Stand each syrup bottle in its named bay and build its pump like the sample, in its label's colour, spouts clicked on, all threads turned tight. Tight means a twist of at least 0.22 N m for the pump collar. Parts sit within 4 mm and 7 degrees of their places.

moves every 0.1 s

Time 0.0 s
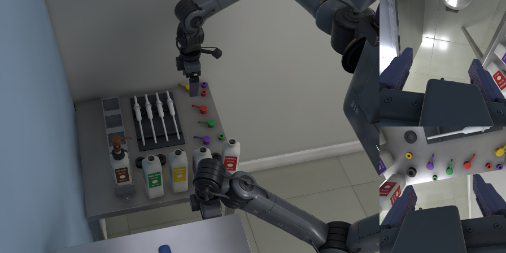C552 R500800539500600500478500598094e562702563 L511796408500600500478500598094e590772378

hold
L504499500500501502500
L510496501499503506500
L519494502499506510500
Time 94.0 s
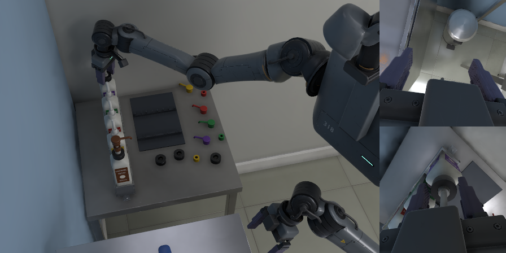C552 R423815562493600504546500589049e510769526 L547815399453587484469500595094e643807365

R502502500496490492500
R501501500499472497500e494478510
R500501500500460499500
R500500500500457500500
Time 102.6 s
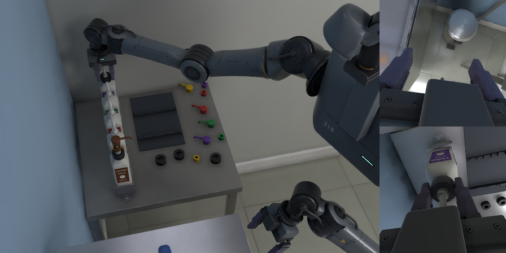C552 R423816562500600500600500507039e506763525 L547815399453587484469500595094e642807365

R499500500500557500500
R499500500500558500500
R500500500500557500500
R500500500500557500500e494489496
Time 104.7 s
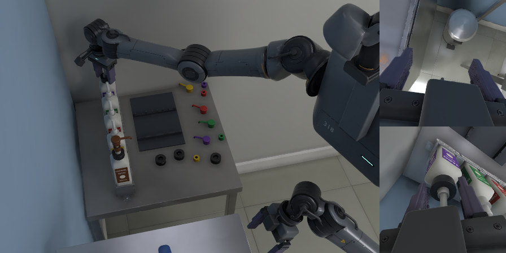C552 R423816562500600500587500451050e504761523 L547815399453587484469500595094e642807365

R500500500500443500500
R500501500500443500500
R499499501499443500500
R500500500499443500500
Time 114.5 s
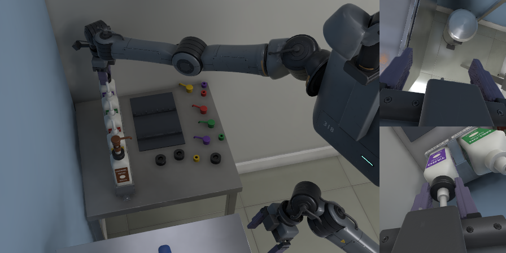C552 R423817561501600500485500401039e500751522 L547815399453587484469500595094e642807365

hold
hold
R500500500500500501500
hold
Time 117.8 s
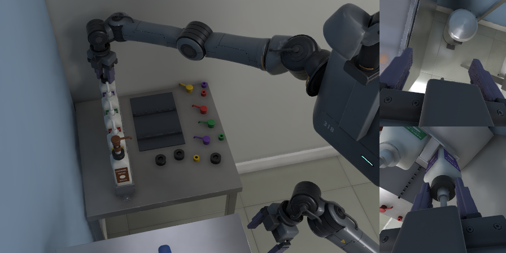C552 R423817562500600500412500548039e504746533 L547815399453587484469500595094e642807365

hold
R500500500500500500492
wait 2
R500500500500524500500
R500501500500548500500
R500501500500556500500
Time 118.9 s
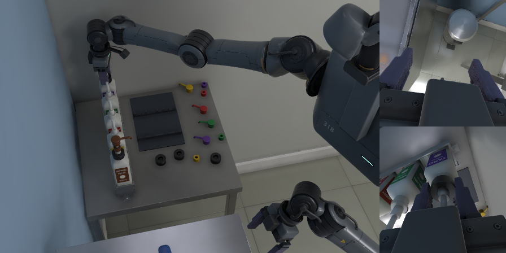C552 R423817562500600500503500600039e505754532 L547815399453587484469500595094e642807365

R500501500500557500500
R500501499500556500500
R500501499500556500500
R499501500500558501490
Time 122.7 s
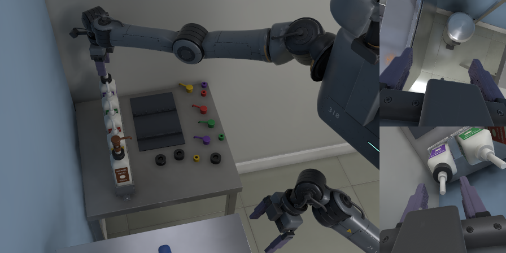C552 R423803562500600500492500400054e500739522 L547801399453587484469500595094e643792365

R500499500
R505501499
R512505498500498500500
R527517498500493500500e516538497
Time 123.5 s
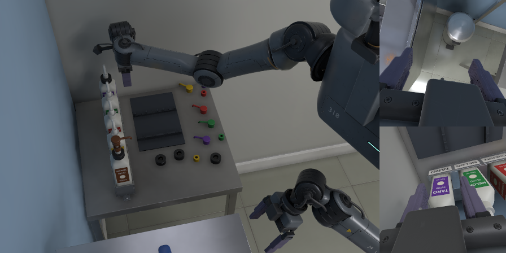C552 R445819561500600500521500402054e518768522 L547801399453587485469500595094e643792365

R546543483500473500500
R540541469500472499500
R534537458500472499500
R527533450500472500500
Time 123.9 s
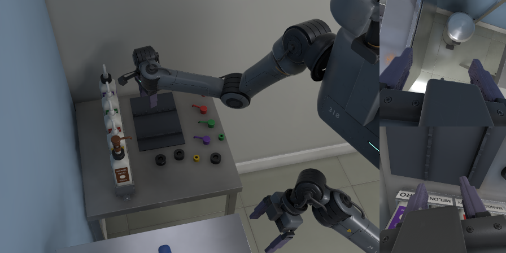C552 R463837548500600500560500420054e540786515 L547801399453587484469500595094e643792365

R522530446500472500500
R517527442500473499500
R513525441500475499500
R509521442499481500500
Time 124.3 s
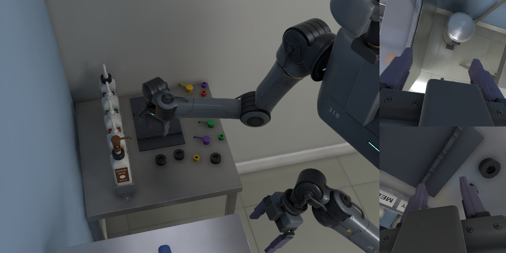C552 R471849523500600501587500451054e553793503 L547801399453587484469500595094e643792365

R507518447499489500500
R505512461500495500500
R503508477
R501504491
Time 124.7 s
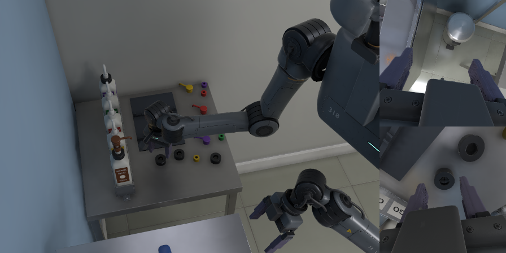C552 R473855506500600500592500461054e557795496 L547801399453587484469500595094e643792365

hold
hold
hold
R499510499
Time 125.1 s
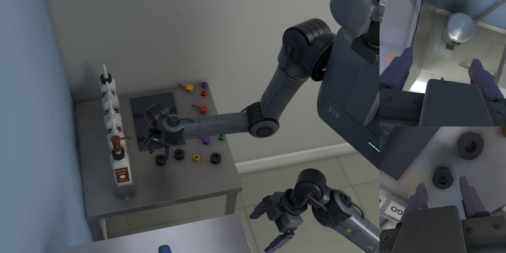C552 R473856505500600500592500460054e557795496 L547801399453587484469500595094e643792365

R498520498
R499524498
R500522500
R501513500
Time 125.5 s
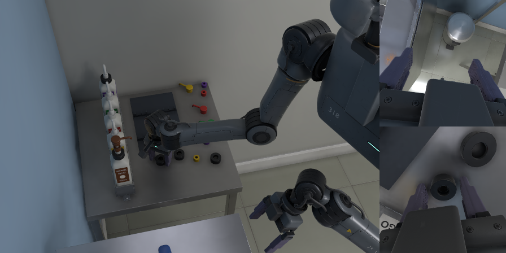C552 R473866505500600500592500460054e555794488 L547801399453587484469500595094e643792365

hold
hold
R500500500500500500460
R500500500500500500460
R500500500500500500460
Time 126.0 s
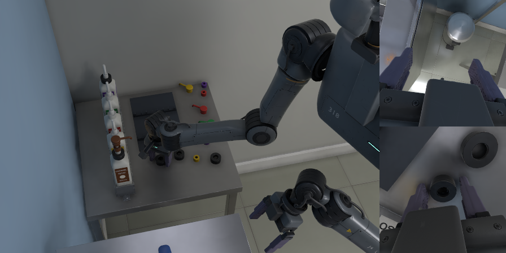C552 R473866504500600500592500460047e555794487 L547801399453587484469500595094e643792365

R500500500500500500460
R500500500500500500490
R500500500500500500490
R500500500500500500490
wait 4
R500494500
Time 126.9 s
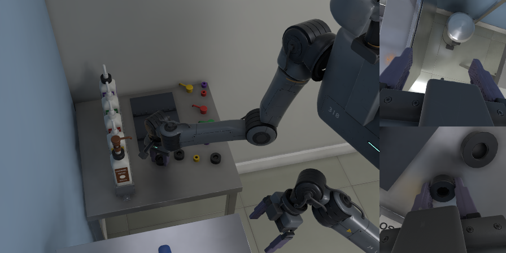C552 R473866504500600500592500460038e555794487 L547801399453587484469500595094e643792365

R499485501
R496470505500499500500
R491458510500497500500
R484451517499491500500
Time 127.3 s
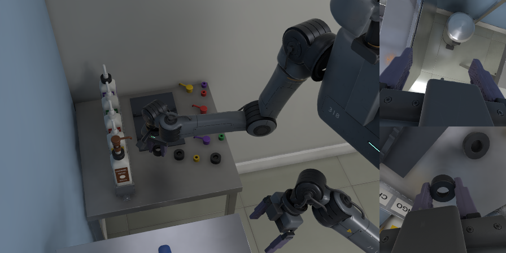C552 R470851507500600500593500464038e555794497 L547801399453587485469500595094e643792365

R477449523499486500500
R471449526500483500500
R469450526500482500500
R468451525500482500500
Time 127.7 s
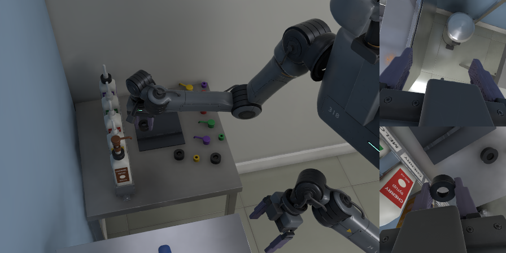C552 R458829519500600500599500489038e544789509 L547801399453587485469500595094e643792365

R467452525500482500500
R467453524500483500500
R468455524500483500500
R470457524500484500500
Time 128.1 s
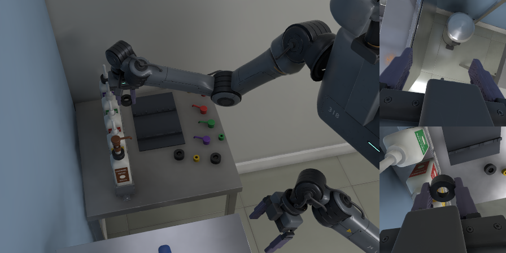C552 R443808530500600500599500516038e528780515 L547801399453587484469500595094e643792365

R472459524500486501500
R471466522500490501500
R472476520501495500500
R477490514501498500500
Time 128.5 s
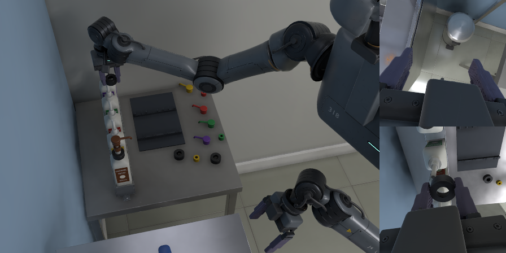C552 R431795539500600500596500528038e515766517 L547801399453587484469500595094e643792365

R483501508
R492504503
hold
hold
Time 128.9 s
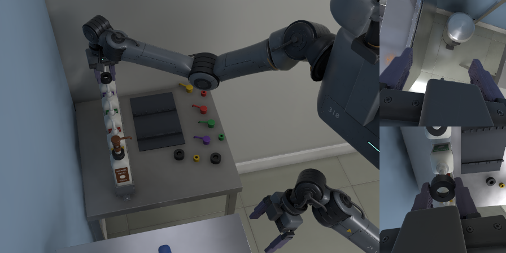C552 R428796541500600500596500529038e511762516 L547801399453587484469500595094e643792365

hold
R500510499
R500521499
R501533499
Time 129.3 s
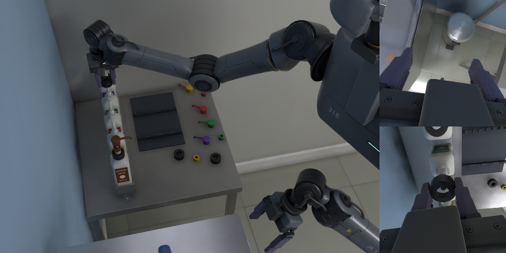C552 R428802540500600500596500529038e512763515 L547801399453587484469500595094e643792365

R501538500
R500530500
R500518500
R499511500
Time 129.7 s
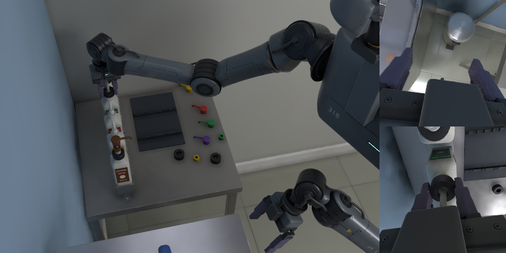C552 R428814540500600500596500529038e513766513 L547801399453587484469500595094e643792365

R500508500
R500504500
hold
R501503500
hold
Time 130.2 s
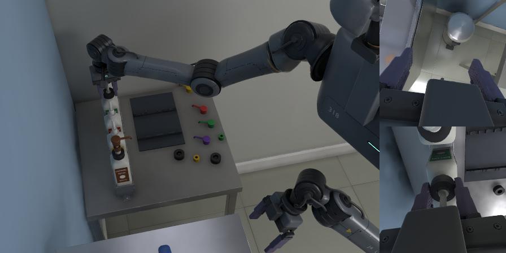C552 R428815540499600500596501529038e513766513 L547801399453587484469500595094e643792365

R501503500500504500504
R501503500500524500500
R501503500500546499500
R501503500500556499500
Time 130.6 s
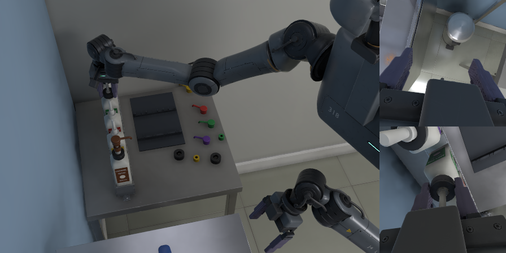C552 R428815541500600500598500483038e511764512 L547801399453587484469500595094e643792365

R501503499500559499500
R500500500500559500500
R500500500500558500500e489486495
R501500500500557500500
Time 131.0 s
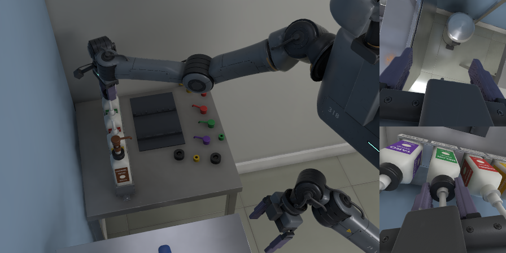C552 R428816540499600500548500412038e507758510 L547801399453587484469500595094e643792365

R501500500500558500500
R500500500500558499500
R500500500500558499500
R501500500500558500500
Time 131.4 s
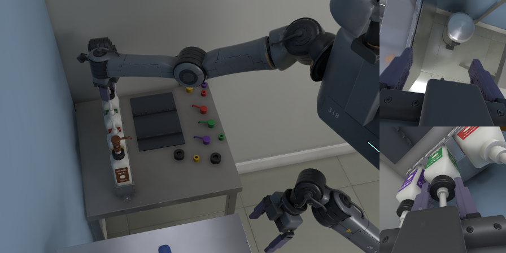C552 R428816541499600500462500407038e501748507 L547801399453587484469500595094e643792365

R501500499500557500500e493484499
R501500499500557499500
R501500500499554499512
R501500500499534500500
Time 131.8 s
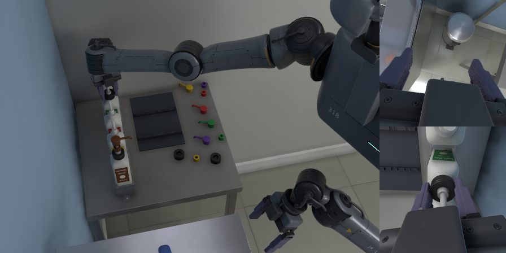C552 R428816541499600500409500458038e498742507 L547801399453587484469500595094e643792365

hold
R500501499500501499500
hold
hold
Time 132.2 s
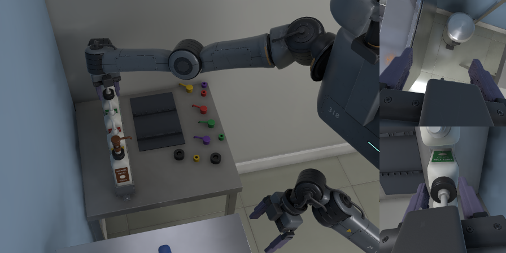C552 R428816540500600500406500467050e497741507 L547801399453587484469500595094e643792365

hold
hold
R500499500500476500500e503508499
R499499501500453500500
R499501501500445500500
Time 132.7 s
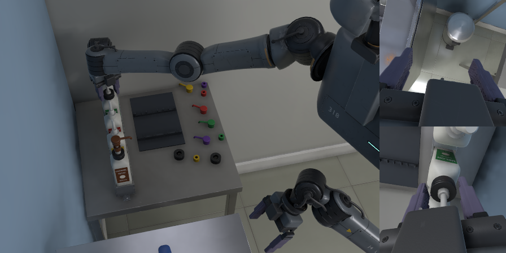C552 R428816541500600500417500445050e498743507 L547801399453587485469500595094e643792365

R499500502500444500500
R499499501500445500500e509519502
R500500500500445500500
R501501500500444500500
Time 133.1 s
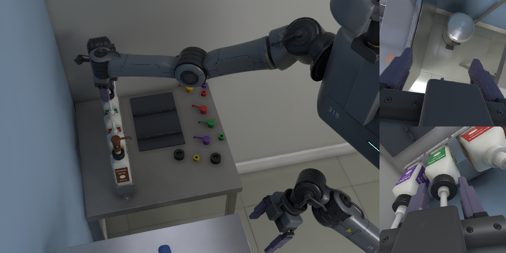C552 R428816541500600500497500400050e502750508 L547801399453587484469500595094e643792365

R500501500500444500500
R499500500500445500500
R500500500499444500500
R500500500499445500500
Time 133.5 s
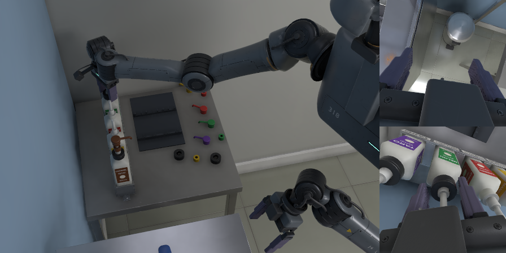C552 R428816541500600500574500432050e507758511 L547801399453587484469500595094e643792365

R500500500500445501500
R500500500500445501500
R500500500500445500500
R500500501500445500500
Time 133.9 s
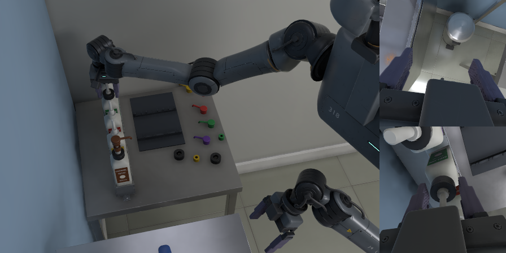C552 R428816541500600500599500511050e512764512 L547801399453587484469500595094e643792365

R500500500500445500500
R500500500500445500500
R500500500500445500500
R500500500500444500500
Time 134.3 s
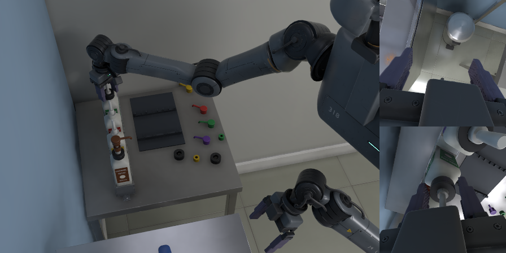C552 R428816541500600500558500582050e514766514 L547801399453587484469500595094e643792365

R500500500500444500500
R500500500500445500500
R500500500500445500500
R500500500500445500500
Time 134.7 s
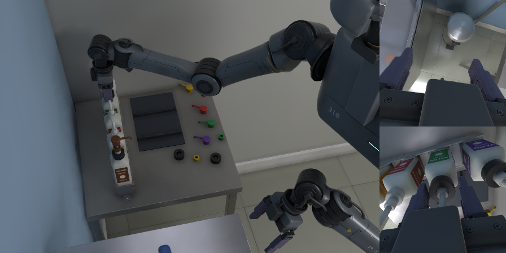C552 R428816541500600500476500597050e514766515 L547801399453587484469500595094e643792365

R499500500500445500500
R499500500500445500500
R500500500500445500500
R500500500500444500500
